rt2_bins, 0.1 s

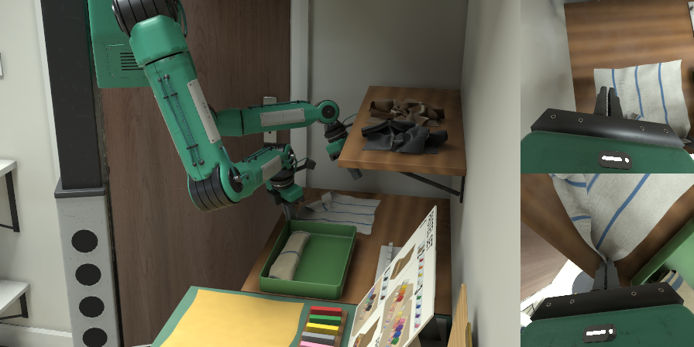R 431 17 819, 22 17 -96, 47 -88 -5, 2. L 652 148 889, 41 -27 -87, -62 -78 -5, 4. Base. Camera 113 -1744 1629, 12 93 -35, 99 -13 -1

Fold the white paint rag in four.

0 128 128 128 128 128 128 255 119 129 131 133 133 121 239 128 128 128
